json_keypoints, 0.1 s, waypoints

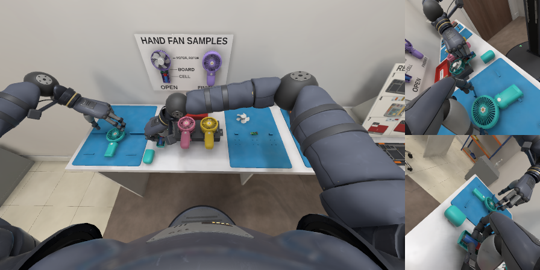R 433 161 47, 10 -2 -99, 1 100 -2, 3, tips 18 33 107, 18 57 109, 6 45 62, -10 42 56, -22 42 51. L 489 377 73, 0 0 -100, 5 100 0, 88, tips 15 5 124, 23 -99 125, 6 -99 125, -10 -40 66, -21 -39 59. Base. Head -2 55. Camera 122 -2 522, 57 -2 -82, -4 -100 0
{"right": {"points": [420.3, 162.8, 166.3, 432.5, 149.3, 47.2, 432.7, 172.3, 46.8], "thumb": [17.7, 33.3, 106.8], "index": [18.3, 57.4, 108.5], "middle": [6.2, 45.1, 62.3], "ring": [-10.4, 42.3, 55.8], "little": [-21.9, 41.6, 51.0]}, "left": {"points": [488.2, 376.0, 193.2, 491.1, 430.6, 73.4, 486.1, 322.5, 73.0], "thumb": [15.2, 4.7, 124.4], "index": [23.4, -98.5, 125.5], "middle": [6.1, -98.6, 125.5], "ring": [-9.5, -40.4, 66.4], "little": [-21.2, -39.4, 59.1]}, "base": [0.0, 0.0, 0.000], "head": [-0.035, 0.959]}

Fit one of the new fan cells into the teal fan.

{"right": {"points": [418.7, 163.1, 164.2, 430.5, 150.9, 45.0, 430.8, 171.0, 44.6], "thumb": [18.3, 41.2, 102.0], "index": [20.4, 49.8, 103.4], "middle": [6.2, 44.3, 63.0], "ring": [-9.8, 41.5, 56.7], "little": [-21.5, 41.5, 50.9]}, "left": {"points": [488.6, 376.0, 193.4, 491.5, 430.7, 73.6, 486.4, 322.4, 73.2], "thumb": [15.1, 5.2, 124.5], "middle": [6.0, -98.8, 125.5], "ring": [-9.5, -40.4, 65.9], "little": [-20.8, -39.4, 58.5]}, "base": [0.0, 0.0, -0.001], "head": [-0.033, 0.958]}
